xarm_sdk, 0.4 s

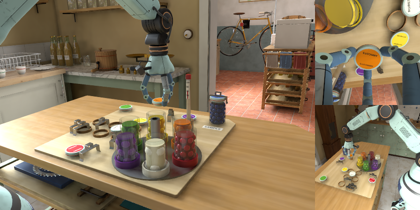R 581 -73 121, 1 0 -100, 64 77 0, 50, tips 0 -32 146, 30 18 147, -28 16 146. Base. Camera -143 -511 366, 81 51 -30, 52 -85 -4
arm.set_servo_cartesian([580.9, -72.9, 120.9, 179.7, 0.5, 140.3])
arm.set_gripper_position(301)
arm.move_thumb(0.0, -32.4, 146.3)
arm.move_index(29.8, 18.0, 146.5)
arm.move_middle(-27.8, 16.3, 146.4)
base.move(0.0, 0.0, 0.0)

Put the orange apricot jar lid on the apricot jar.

arm.set_servo_cartesian([501.3, -123.9, 162.5, 179.8, 0.2, 140.3])
arm.set_gripper_position(214)
arm.move_thumb(0.0, -22.3, 143.3)
arm.move_index(16.7, 8.1, 142.5)
arm.move_middle(-15.7, 9.3, 142.5)
